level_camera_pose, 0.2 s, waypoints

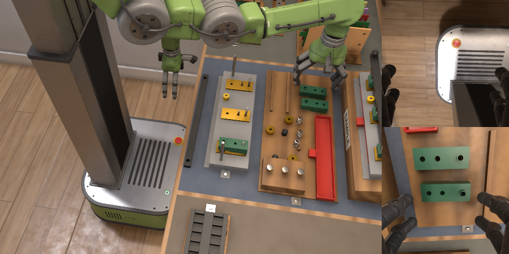R 353 821 720, 0 100 0, -98 0 20, 85, tips 18 -50 146, 18 51 147, -18 50 147, -18 -50 147. L -74 1090 955, 0 100 0, -16 0 -99, 126, tips 18 74 147, 18 -74 147, -18 -74 147, -18 74 147. Base. Camera 1692, -1 83 56, 100 1 0
R588705430500600500402500520085t500500500i500500500m500500500r500500500 L482773489500600500484500401126t500500500i500500500m500500500r500500500 B500500500

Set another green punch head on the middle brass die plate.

R588707430500600500402500520084
